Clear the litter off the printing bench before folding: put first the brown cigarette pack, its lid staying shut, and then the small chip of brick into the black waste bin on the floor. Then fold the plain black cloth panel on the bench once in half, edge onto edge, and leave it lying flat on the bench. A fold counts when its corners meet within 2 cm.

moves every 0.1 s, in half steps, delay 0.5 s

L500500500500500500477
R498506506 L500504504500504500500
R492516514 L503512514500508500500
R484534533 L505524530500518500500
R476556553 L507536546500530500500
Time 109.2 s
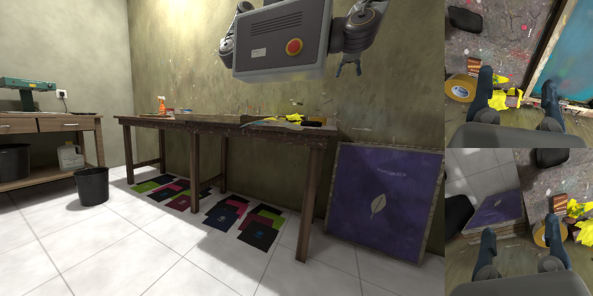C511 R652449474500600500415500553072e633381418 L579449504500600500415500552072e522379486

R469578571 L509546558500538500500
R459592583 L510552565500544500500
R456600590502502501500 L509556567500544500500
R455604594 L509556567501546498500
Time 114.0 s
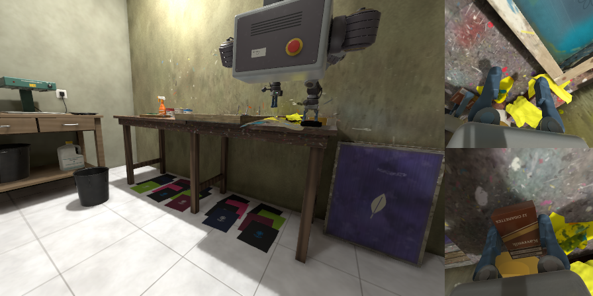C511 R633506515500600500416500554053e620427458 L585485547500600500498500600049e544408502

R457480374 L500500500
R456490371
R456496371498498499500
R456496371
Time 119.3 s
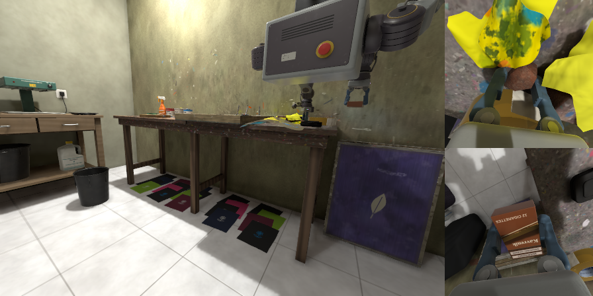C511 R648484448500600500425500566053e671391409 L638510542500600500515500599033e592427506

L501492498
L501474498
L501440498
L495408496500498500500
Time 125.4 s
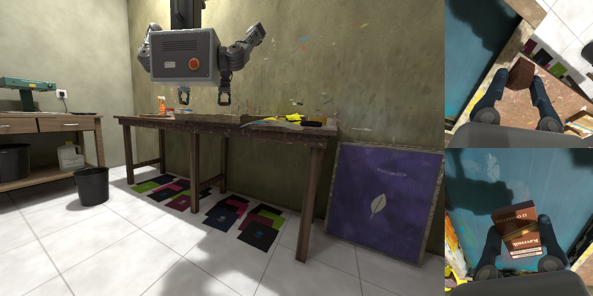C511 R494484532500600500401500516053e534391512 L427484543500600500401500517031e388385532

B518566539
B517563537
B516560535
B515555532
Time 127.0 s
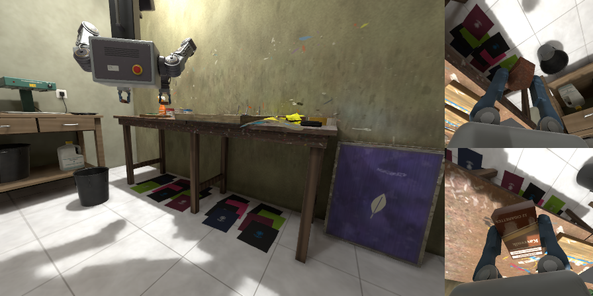C511 R395484567500600500401500484053e439391561 L328485557500600500401500485031e294385534

B535542532
B538546535
B541550538
B543553540
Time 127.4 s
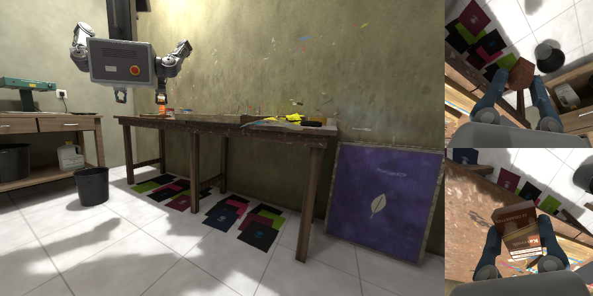C511 R384484573500600500402500480053e431391567 L317485560500600500402500481031e286385536

B544554541
B545555541
B545554541
B543553540
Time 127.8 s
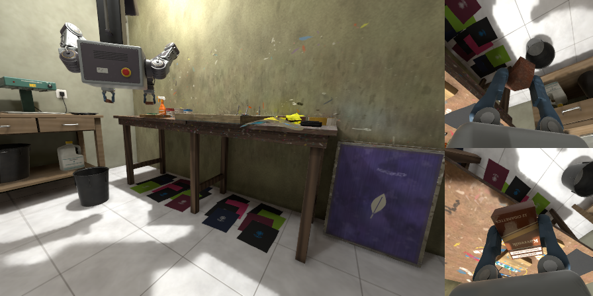C511 R355484586500600500404500471053e404391584 L291484566500600500404500471031e263385539

B541550538
B539547536
B535543533
B531538529
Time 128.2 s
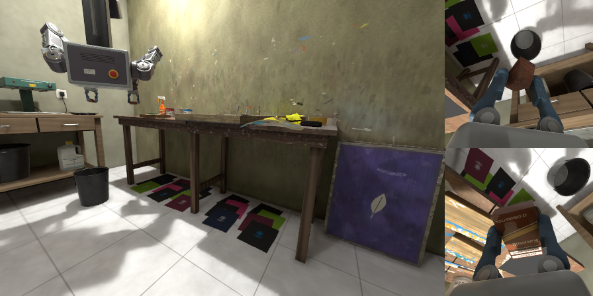C511 R313484599500600500409500458053e358391605 L252484571500600500409500459031e225385540

B526531524
B521525519
B516518514
B510511509
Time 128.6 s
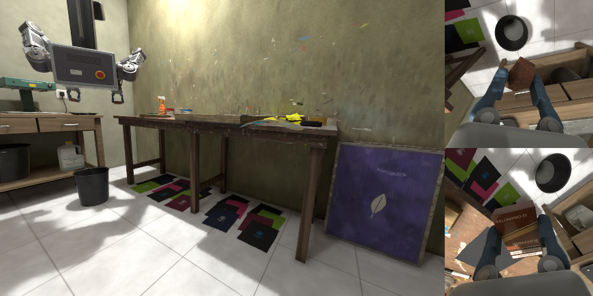C511 R283484605500600500414500450053e331391614 L224484570500600500413500450031e204385537

hold
hold
B500500500
R500502500 L500502500
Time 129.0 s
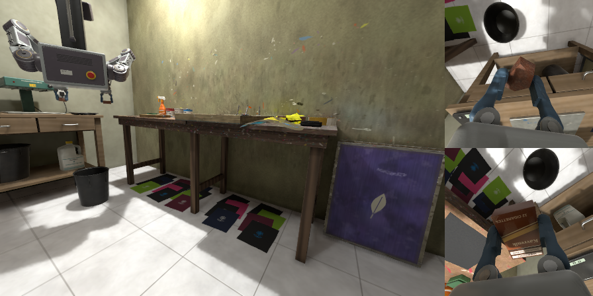C511 R261484607500600500417500444053e306391619 L205484568500600500417500444031e186385534

R496506500e500508500 L496506500e500508500
R500516500e500516500 L500516500e498516499
R503526499e500526500 L503524499e501526498
R500534500e501534498 L500534500e501534498
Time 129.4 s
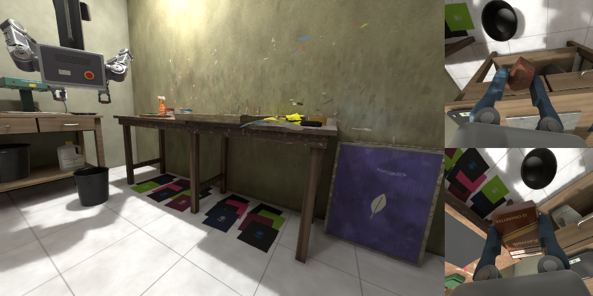C511 R259484607501600500418500443053e301391620 L203485568500600500418500443031e182385533

R498542499e501544498 L498542499e501544498
R500552500e500552500 L500552500e500552500
R500560500e497558503 L500560500e498558504
R500566500e494560504 L500566500e499560508
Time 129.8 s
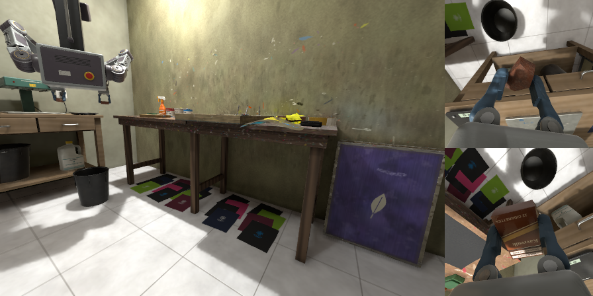C511 R258486607500600500418500443053e301392621 L203486568500600500418500443031e182386533

R500564500e495558502 L500564500e500560506
R500562500e497558501 L500560500e498558504
R500556500e500556500 L500556500e500556500
R500556500e500556500 L500556500e500556500
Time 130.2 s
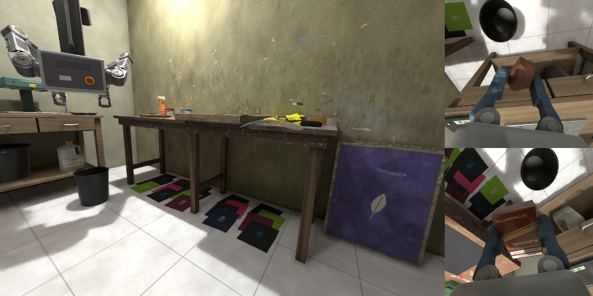C511 R258495607500600500418500443053e301401621 L203495568500600500418500443031e182395533

R500554500e500556500 L500556500e500556500
R500552500e502554501 L500552500e501554498
R500554500e500554500 L500554500e500554500
R500552500e500554500 L500552500e501552498
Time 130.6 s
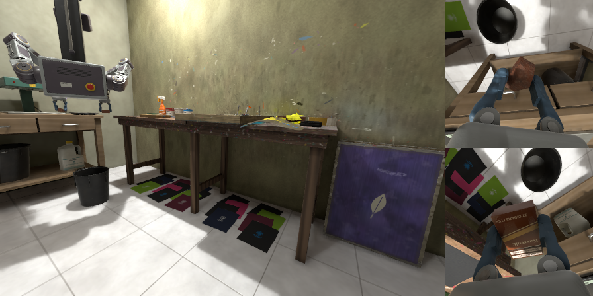C511 R258504607500600500418500443053e300409621 L202504568500600500418499443031e182403534

R500552500e500554500 L500552500e501554498
R500554500e500554500 L500554500e500554500
R500554500e500554500 L500554500e500554500
R500554500e500554500 L500552500e500554500
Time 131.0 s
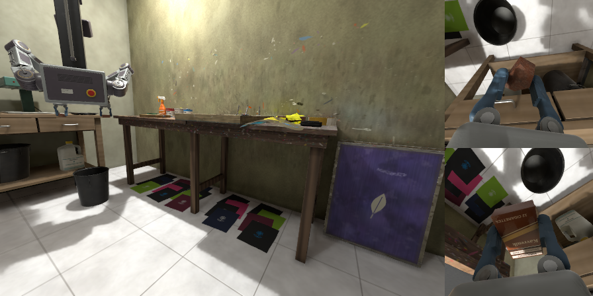C511 R258513607500600500418500443053e300418621 L202513568500600500418500443031e182412534

R500552500e500552500 L500550500e501552498
R500552500e501552498 L500550500e501552498
R500554500e500554500 L500554500e500554500
R500554500e500554500 L500554500e500554500
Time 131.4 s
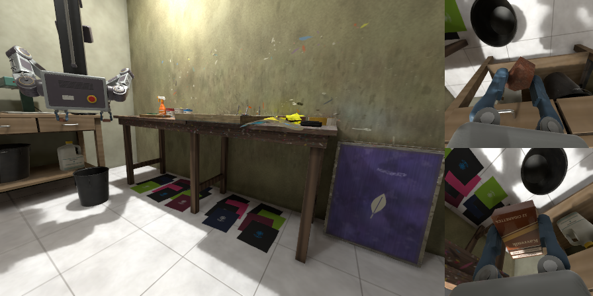C511 R258523607500600500418500443053e300429621 L202523568500600500418500443031e182423534

R500552500e500554500 L500554500e500554500
R500554500e500554500 L500554500e500554500
R500552500e501554498 L500552500e501554498
R500554500e500554500 L500554500e501554498
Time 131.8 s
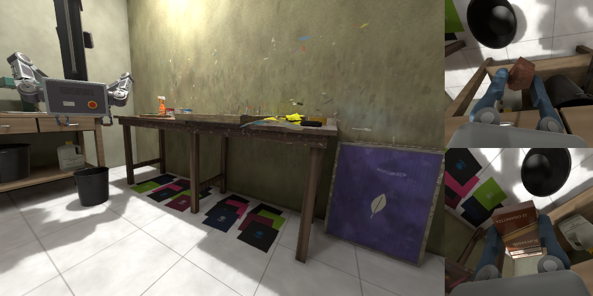C511 R258531607500600500418500443053e300436621 L202531568500600500418500443031e182430534

R500554500e500554500 L500554500e500554500
R500554500e500554500 L500554500e500554500
R500554500e500554500 L500554500e500554500
R500554500e500554500 L500554500e500554500
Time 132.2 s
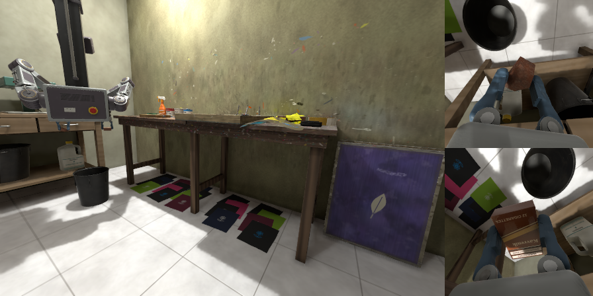C511 R258541607500600500418500443053e300447621 L202541568500600500418500443031e182441534

R500552500e500554500 L500552500e501554498
R500554500e500554500 L500554500e500554500
R499552502e501554498 L500552500e501554498
R499556502e500554500 L500554500e500556500
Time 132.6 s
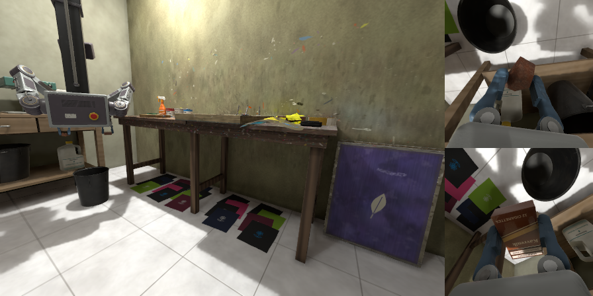C511 R258550607500600500418500443053e300456621 L202550568500600500418500443031e182450534

R500554500e500554500 L500554500e500554500
R500552500e500552500 L500552500e501552498
R500544500e505550498 L500544500e500548494
R500536500e509542495 L500536500e502542490
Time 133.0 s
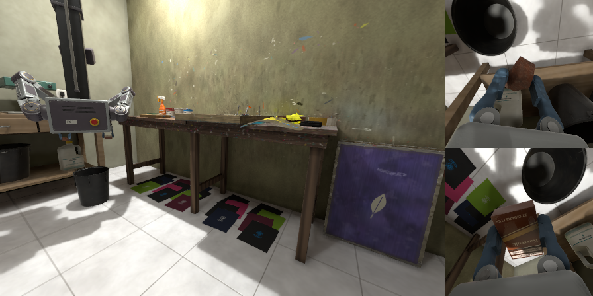C511 R258559607500600500418500443053e300465621 L202559568500600500418500443031e182459534

R500526500e506532496 L500526500e501532492
R500516500e503518497 L500516500e502520496
hold
hold
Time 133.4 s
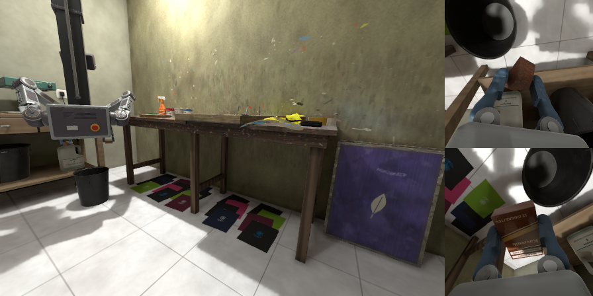C511 R258566607500600500418500443053e300471621 L202567568500600500418500443031e182466534

hold
hold
R493506491500506500500
R480512481500512500500
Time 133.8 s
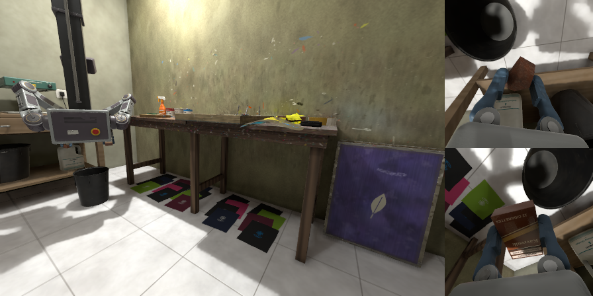C511 R258570607500600500418500443053e301477620 L203571568500600500418500443031e182471533

R461524464500522500500
R441534448500532500500
R430542434500542500500
R423548429499546502500
R428558434499548502500
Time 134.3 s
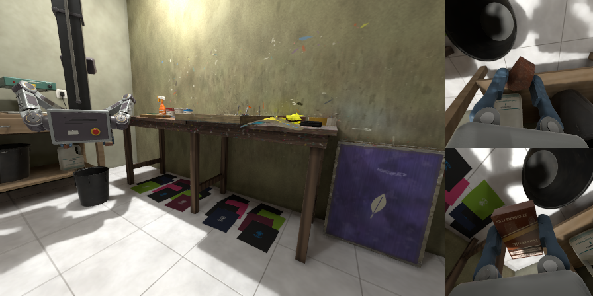C511 R258571606500600500417500444053e301478620 L203571568500600500418500443031e182472533

R436570441499548502500
R448586453499548502500
R456600465499548502500
R468618478499546502500
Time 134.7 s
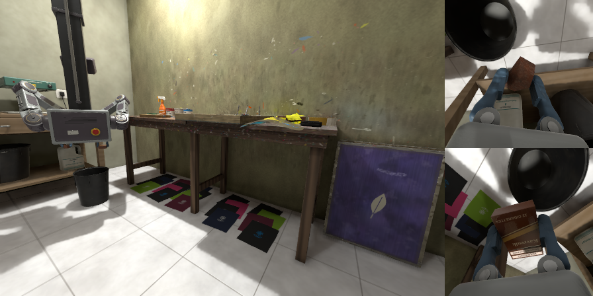C511 R247578597501600500407501464053e283482618 L202571568499600500418499443031e182472533

R479630489499544502500e447614502
R489638495500538504500
R494642500500532506500
R497644501499524508500
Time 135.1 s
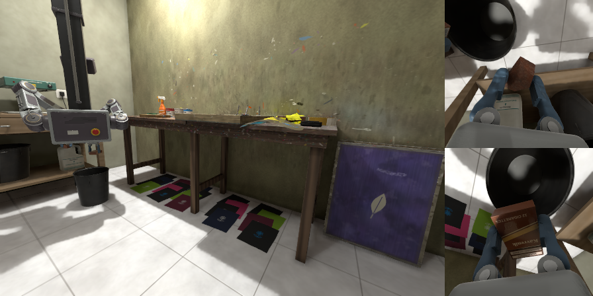C511 R238589589501600500401501487053e271489615 L203571568499600500418499443031e182472533

R501644503498516510500
R503644503498510510500
R505642504497506512500e516624493
R505642504497506512500e528632490
